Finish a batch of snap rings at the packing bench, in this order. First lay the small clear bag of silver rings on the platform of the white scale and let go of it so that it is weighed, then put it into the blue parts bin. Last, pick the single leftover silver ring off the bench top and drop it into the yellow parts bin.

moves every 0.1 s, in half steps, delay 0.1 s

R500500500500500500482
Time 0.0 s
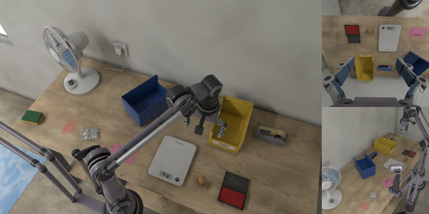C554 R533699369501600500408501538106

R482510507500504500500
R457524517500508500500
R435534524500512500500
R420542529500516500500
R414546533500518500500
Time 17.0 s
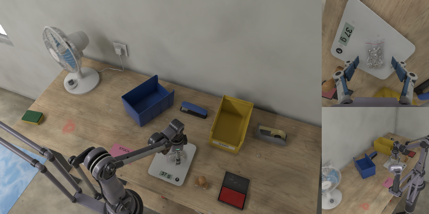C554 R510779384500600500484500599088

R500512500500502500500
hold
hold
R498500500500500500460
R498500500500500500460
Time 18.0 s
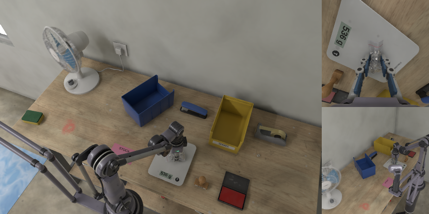C554 R510780384500600500485500599033

R500500500500500500490
R500502500500500500490
hold
hold
hold
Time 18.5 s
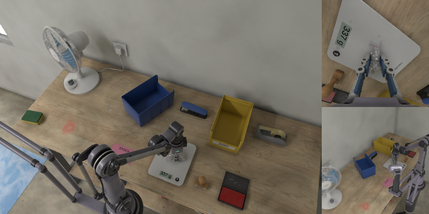C554 R510781384500600500485500599026

hold
hold
hold
hold
R500500500
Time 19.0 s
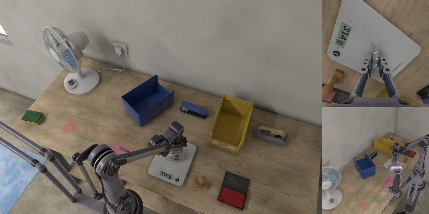C554 R510781384500600500485500599014

R500488500
R500474500
R500454500
R500442500
R500458500
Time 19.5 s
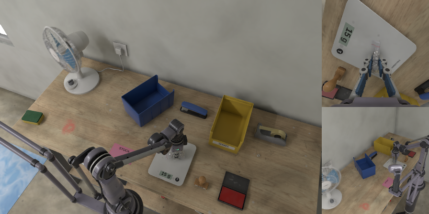C554 R510771384500600500484500599014

hold
hold
R500500500
hold
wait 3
R491482523500496500500
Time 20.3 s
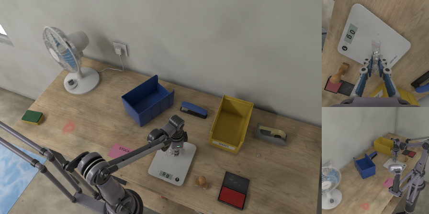C554 R510769384500600500484500599014

R483464547500492500500
R474460568500488500500
R467462582500486500500
R464464590502484500500
R464464590502484502500
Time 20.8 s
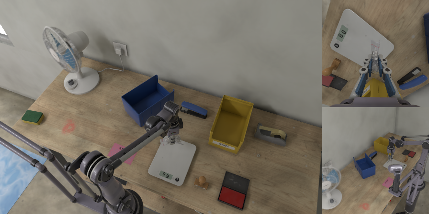C554 R503760401500600499475501597014

R464466590500484502500
R464466592500482500500
R464466592502482500500
R464466590502482502500
R464468590502482502500
